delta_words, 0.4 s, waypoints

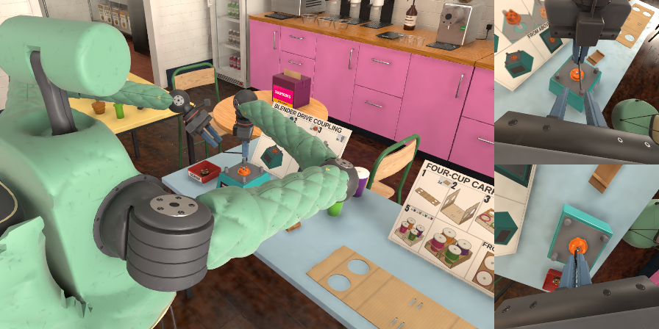R -16 735 1317, -2 100 1, -14 1 -99, 4. L -125 701 1348, 66 72 -19, -36 8 -93, 30. Base. Camera 946, -1 51 86, 100 1 0

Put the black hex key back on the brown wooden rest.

R right 52 up 32 away 6 tipaway 5 ccw 31 tipleft 4 close 4 L right 61 up 32 near 7 tipaway 17 cw 21 tipright 15 B500500500
